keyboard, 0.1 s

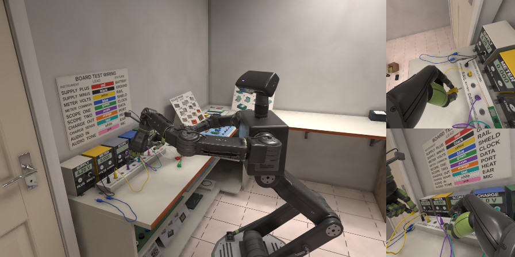R -244 528 1267, -53 45 -72, -83 -42 35, 12, tips 15 27 124, 15 66 126, 7 43 74, -10 40 66, -21 39 59. L -310 509 1114, -27 87 41, 25 -35 90, 2, tips 16 -34 124, 16 -57 125, 6 -45 63, -10 -43 56, -22 -42 51. Base. Camera 665, -1 32 95, 100 2 0

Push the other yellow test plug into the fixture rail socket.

R> d1 L> d1 x2 B 2 1 0.0
